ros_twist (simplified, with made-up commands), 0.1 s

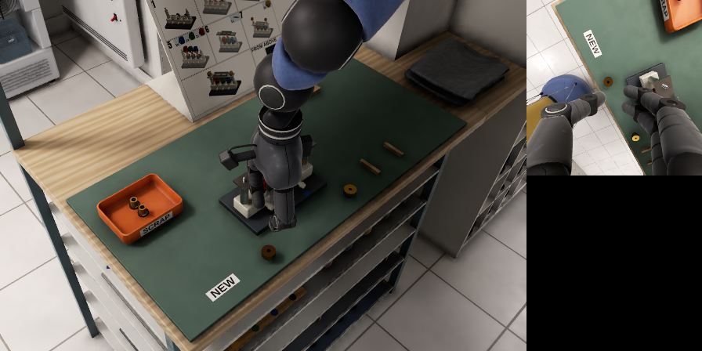R 640 92 126, 4 -3 -100, 84 -54 5, 27, tips 0 -26 176, 15 24 178, -15 24 178. Base. Camera 298 534 785, 44 -54 -72, -75 -66 4

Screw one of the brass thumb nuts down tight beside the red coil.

twist: {linear: {x: -0.024, y: 0.027, z: -0.147}, angular: {x: 0.01, y: 0.00, z: 0.64}}
gripper: {position: 0.028}
thumb: {thumb_x: 0.000, thumb_y: 0.000, thumb_z: 0.000}
index: {index_x: 0.000, index_y: 0.000, index_z: 0.000}
middle: {middle_x: 0.000, middle_y: 0.000, middle_z: 0.000}
cmd_vel: {linear: {x: 0.000, y: 0.000}, angular: {z: 0.00}}
